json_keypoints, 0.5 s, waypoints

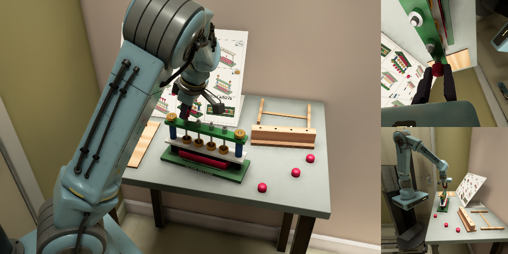R 462 154 170, -11 24 -97, -92 -39 1, 23. Base. Camera -27 -457 736, 50 60 -62, 75 -66 -3
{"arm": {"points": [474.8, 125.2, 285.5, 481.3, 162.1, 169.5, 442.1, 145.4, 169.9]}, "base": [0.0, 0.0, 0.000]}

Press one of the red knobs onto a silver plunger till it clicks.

{"arm": {"points": [474.5, 125.2, 277.9, 475.3, 159.7, 162.0, 447.7, 147.8, 162.1]}, "base": [-0.1, -0.1, 0.000]}
